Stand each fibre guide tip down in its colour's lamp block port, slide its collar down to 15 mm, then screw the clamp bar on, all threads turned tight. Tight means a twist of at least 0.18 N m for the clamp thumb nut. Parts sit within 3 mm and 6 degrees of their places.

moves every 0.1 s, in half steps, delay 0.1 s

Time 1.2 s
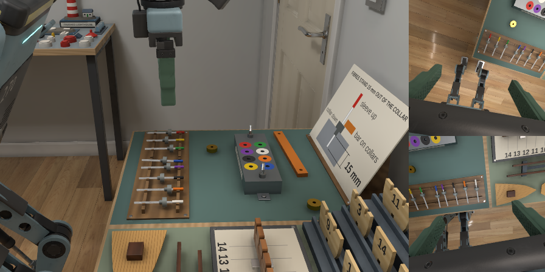C525 R487552406501600501513501401110e429492356 L473532491501600500513500401110e440495558

hold
B500498499
B501494498
B503489497
B504483495
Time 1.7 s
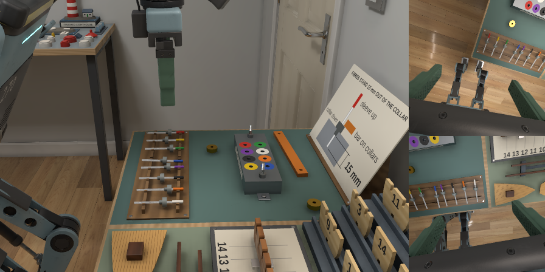C525 R487552404501600501512500401110e429492353 L474532489501600500513500401110e441495555

B505477493
B506473491
B507469490
B508467489
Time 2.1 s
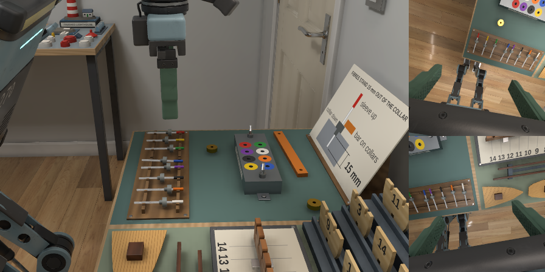C525 R490552387501600501509501400110e430492341 L479532473501600500510500401110e447495543

B508465488
B508464488
B508464488
B508465489
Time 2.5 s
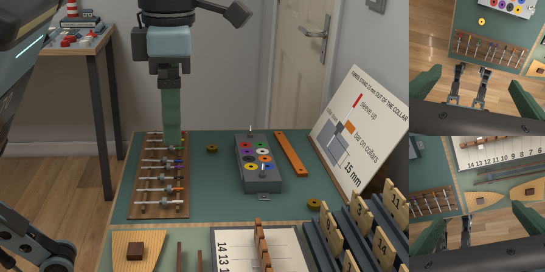C525 R492552370501600501506501400110e431492324 L484532456501600500507500400110e455495525

B507466489
B507469490
B506473491
B505478493
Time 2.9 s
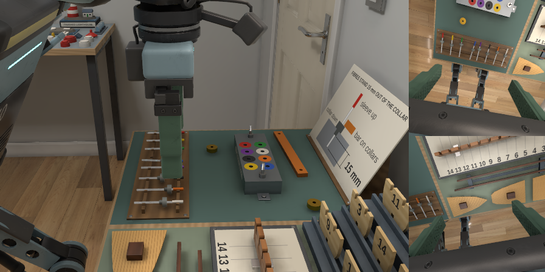C525 R494552353501600501503501400110e431492309 L488532439501600501504501400110e461495509

B504483494
B503489496
B501494498
hold
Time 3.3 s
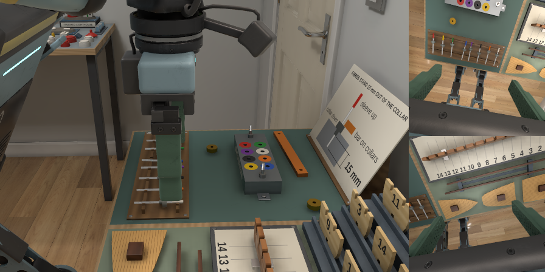C525 R494552346501600501502501400110e431492303 L490532433501600500503500400110e464495503

hold
hold
hold
hold
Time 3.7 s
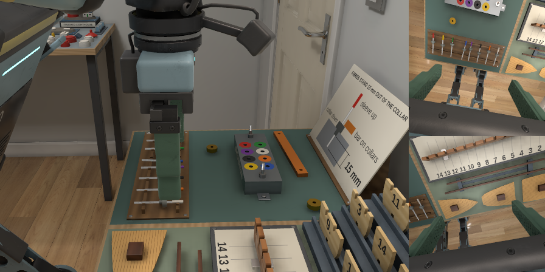C525 R494552347501600501502501400110e431492303 L489532433501600500503500400110e464495503

hold
hold
L498524511499500513460
L496550523497498527460
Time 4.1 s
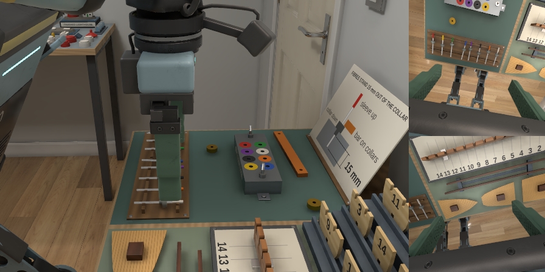C525 R494552347501600501502501400110e431492303 L489534434497600500503500400103e465497503

L497578536498498533460
L495596543499498535460e526566539
L493604548499498535460e524572540
L493604548499500535464e518572540
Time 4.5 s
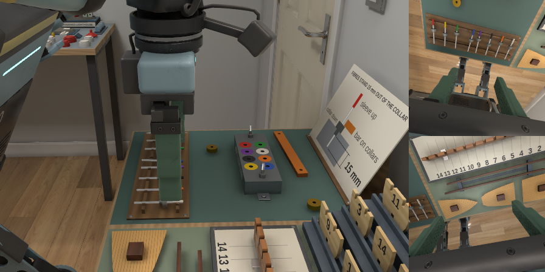C525 R494552347501600501502501400110e431492303 L488556444469595498504500400039e470511511

L494604545498500533500e516574535
L496604545499498530500e513574529
L494606545499498530500e510574526
L493604543499498530500e506572521
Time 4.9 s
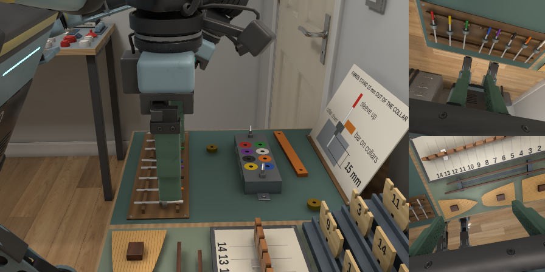C525 R494552347501600501502501400110e431492303 L487575452450587497505499400024e473527518

L492600540499500530500e507574512
L491592533498500529500e505568507
L488576524499500526500e506558498
L491552514501500519500e501540497
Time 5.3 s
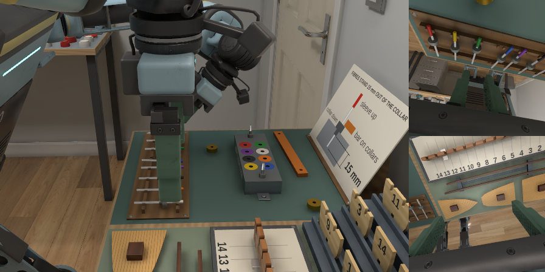C525 R494552347501600501502501400110e431492303 L485595459432574496506500400024e474541520

L494528507499500509500e501520497
hold
L500500500
hold
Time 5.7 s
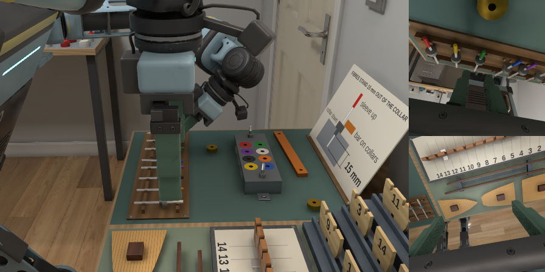C525 R494552347501600501502501400110e431492303 L484599460430571496506500400024e474544520

L497502499502500499492
L487516499
L473532497500502500500
L468536500
L471530498
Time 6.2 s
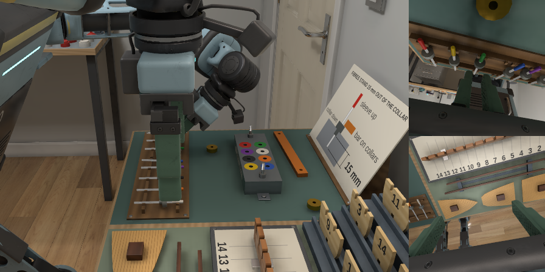C525 R494552347501600501502501400110e431492303 L480603460430571497505500400016e473546521

L480520499
L489512500
hold
hold
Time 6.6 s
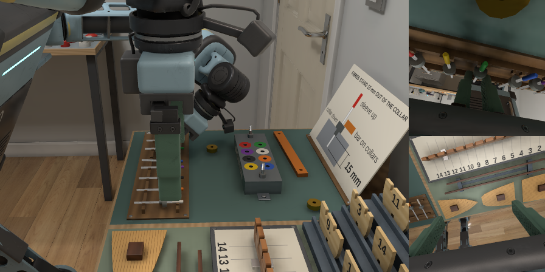C525 R494552347501600501502501400110e431492303 L477607460430571497505500400016e473548522

L500500500500500500484
hold
hold
hold
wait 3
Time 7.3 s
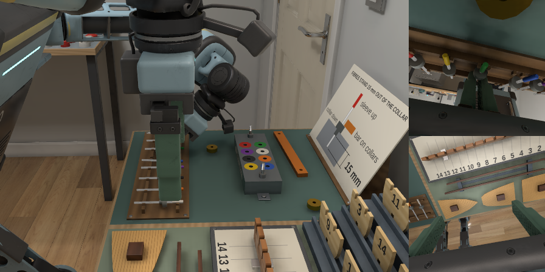C525 R494552347501600501502501400110e431492303 L476607460430571497505500400003e473548522

hold
L504478500501502497500
L513454499502502489500
L536438499502500467500
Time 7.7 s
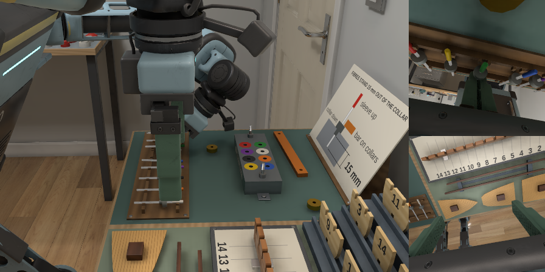C525 R494552347501600501502501400110e431492303 L478603460432573498504501400003e473545523

L561436498501500448500e489422515
L578448496501500437500
L585466497503500435500
L587480498503500435500
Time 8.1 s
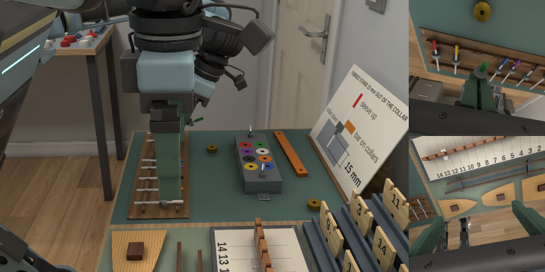C525 R494552347501600501502501400110e431492303 L493592459469595499504500400003e471531525

L589484498502500433500
L587488498503500435500e488470509
L587492498503500435500e493476503
L588496500504500434500e493484505
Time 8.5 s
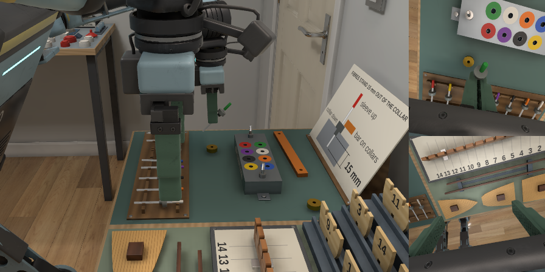C525 R494552347501600501502501400110e431492303 L512589459517599501504500400003e469525526

L586498501502500433500
L578506502503500437500
L574506501503500441500
L558516501501500459500
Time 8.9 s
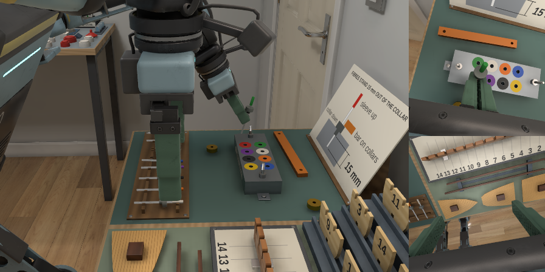C525 R494552347501600501502501400110e431493303 L529589459560580503504501400003e469526526

L540522499499500477500
L520516501500500489500
L507506502
hold
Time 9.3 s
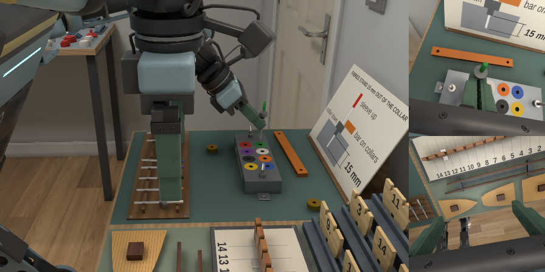C525 R494552347501600501502501400110e431493303 L535592459568573503504500400003e470530526

hold
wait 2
L499504498
L499508498
L499510498502498499500
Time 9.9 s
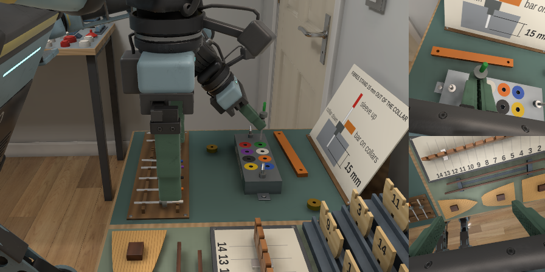C525 R494552347501600501502501400110e431493303 L535593459568573503504500400003e470530525

L499510498
L499510498e503498492
L500512500499500498500
L500512500
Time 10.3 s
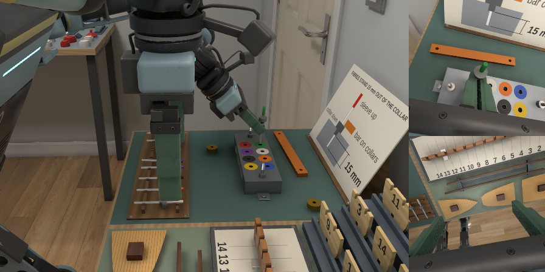C525 R494552347501600501502501400110e431492303 L535595459569572504505501400003e471531524

L498514501
L500510500
L500512500
L500512500
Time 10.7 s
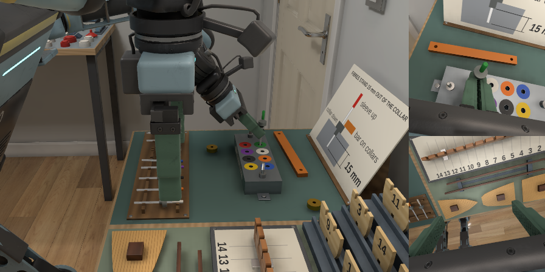C525 R494552347501600501502501400110e431492303 L535597459569572504505501400003e471533524

L500512500
L500510500
L498512501
hold
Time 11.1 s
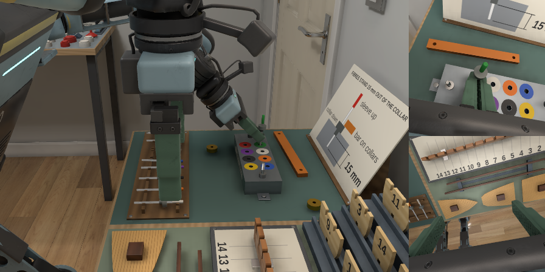C525 R494552347501600501502501400110e431492303 L534600459569572504505501400003e472534524

L500504500
L500502500
hold
L499502498501500502521
hold
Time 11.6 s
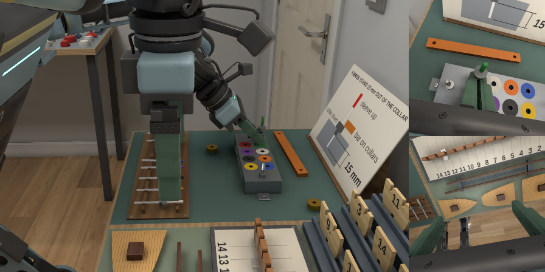C525 R494552347501600501502501400110e431492303 L534600459569572504505501400006e472534524

L500500500500500500500
hold
hold
L500486500
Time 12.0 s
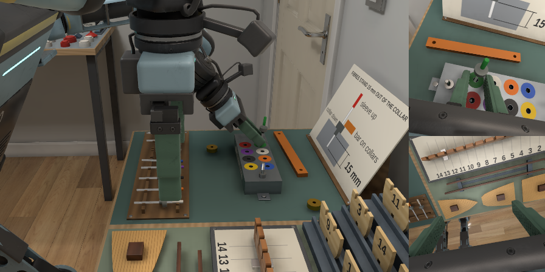C525 R494552347501600501502501400110e431492303 L534600459569572504505501400024e472534524

L498466501500500500503
L502450499e494468502
L511446500e493466498
L513458499e497476497
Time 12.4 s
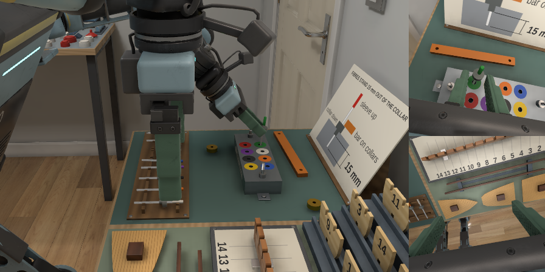C525 R494552347501600501502501400110e431492303 L535591459569572504505501400027e471529524

hold
hold
L500502500500500500483
hold
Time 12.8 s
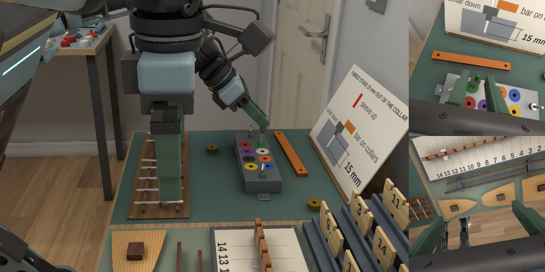C525 R494552347501600501502501400110e431492303 L536589459569573504505501400025e470528524

hold
hold
hold
L500516500
L500540500
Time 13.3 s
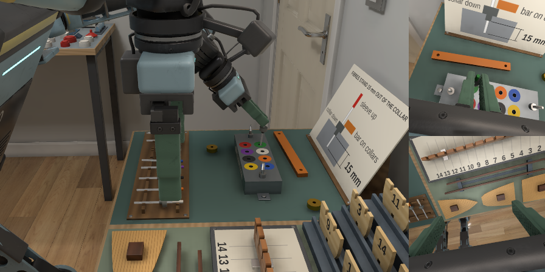C525 R494552347501600501502501400110e431492303 L536589459569572504505501400010e471529524

L500550500
L501544502
L500530500e504510494
L500518500e503506497
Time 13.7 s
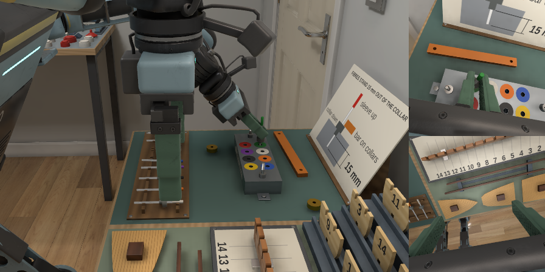C525 R494552347501600501502501400110e431492303 L536599459569573504505501400010e472534523

Le501500497
L498506501
hold
hold
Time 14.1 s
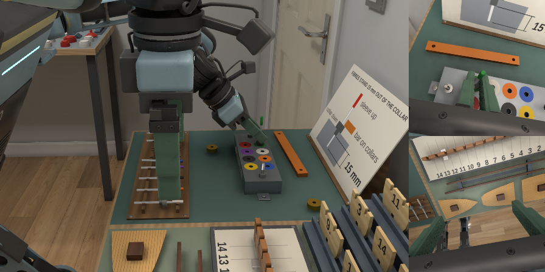C525 R494552347501600501502501400110e431492303 L536599459569572504505501400010e472533523

L496504500500500504507
L476488494501500513500
L454472486499500524500
L433458466497500537500
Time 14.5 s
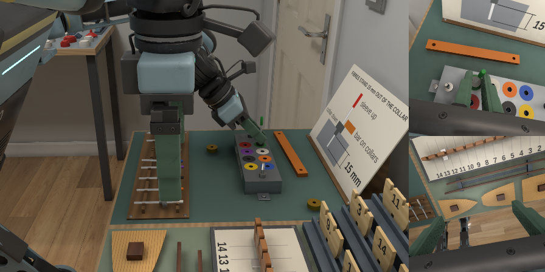C525 R494552347501600501502501400110e431492303 L531597457563578504505501400017e471531523

L416460445497500553500
L414472428497500559500
L420484422496500562508e523486431
L425492418497500563500
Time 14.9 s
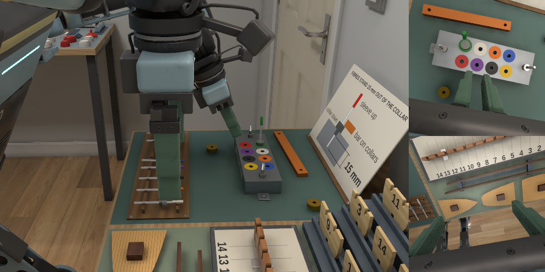C525 R494552347501600501502501400110e431492303 L516591446532595502505500400023e474526514

L429496416497500563500
L431504415497500563500
L435508416496500562500
L440514418496500562500
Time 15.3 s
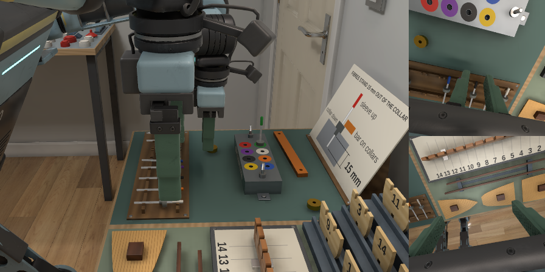C525 R494552347501600501502501400110e431492303 L499591426480598499505500400025e479532496

L444518423496500562500
L449522430497500559500
L455526440498500555500
L467528459498498544500
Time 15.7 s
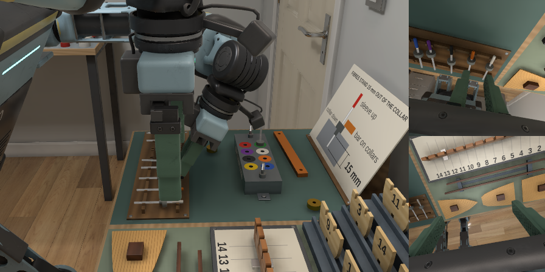C525 R494552347501600501502501400110e431492303 L488596410440580498505500400025e480546476

L479526478497498531500e492538458
L489516494498500516500
L496506500500500504500
hold
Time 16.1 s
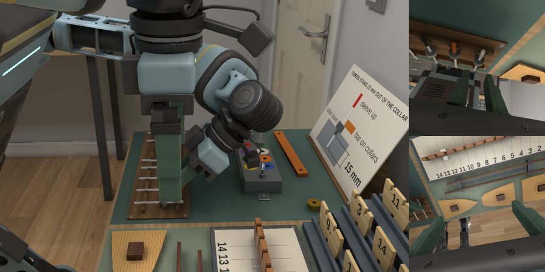C525 R494552347501600501502501400110e431492303 L485599408429570496505500400025e479552471

hold
hold
hold
L487514501500502500492
L474530499
